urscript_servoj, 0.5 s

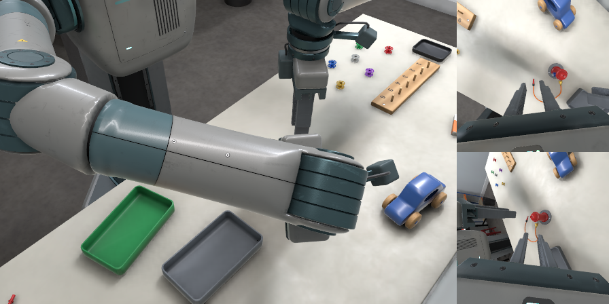R joints 105 19 -113 59 -30 95 -19, 634 -79 905, -52 40 -75, 61 -44 -66, 26. L joints 96 22 -80 106 98 -100 -46, 545 45 888, 0 0 -100, 76 -65 0, 36. Torso joints 526. Camera 917 -412 1429, -55 43 -72, 64 77 -4
servoj([1.8300, 0.3376, -1.9654, 1.0345, -0.5195, 1.6621, -0.3240]) # right
rq_move(204) # right
servoj([1.6673, 0.3869, -1.3986, 1.8453, 1.7084, -1.7461, -0.8024]) # left
rq_move(183) # left
set_torso([0.526])

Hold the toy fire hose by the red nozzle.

servoj([1.8289, 0.3450, -1.9662, 1.0441, -0.5124, 1.6418, -0.2951]) # right
servoj([1.5792, 0.3538, -1.4419, 1.9103, 1.6163, -1.6937, -0.8768]) # left
